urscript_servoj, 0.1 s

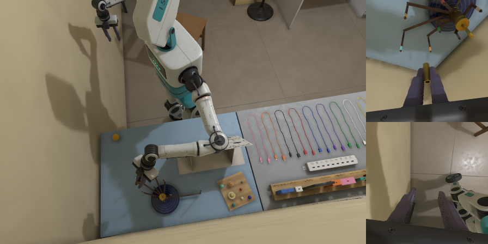R joints 85 110 -65 127 -76 105 -41, 241 -460 301, 0 0 -100, -87 49 0, 52. L joints 65 77 -61 105 -116 71 42, 545 460 249, 53 13 -84, -24 97 0, 14. Torso joints 398. Base. Camera 393 752 1395, -18 -37 -91, -85 53 -5
servoj([1.4846, 1.9234, -1.1409, 2.2245, -1.3283, 1.8254, -0.7200]) # right
rq_move(152) # right
servoj([1.1403, 1.3515, -1.0652, 1.8345, -2.0187, 1.2341, 0.7395]) # left
rq_move(228) # left
set_torso([0.398])
set_base([0.000, 0.000, 0.0000])

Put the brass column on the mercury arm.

servoj([1.4842, 1.9226, -1.1408, 2.2244, -1.3291, 1.8256, -0.7195]) # right
servoj([1.1482, 1.4816, -1.0239, 1.8309, -1.9161, 1.2359, 0.6570]) # left
rq_move(255) # left
set_base([0.000, 0.000, 0.0003])
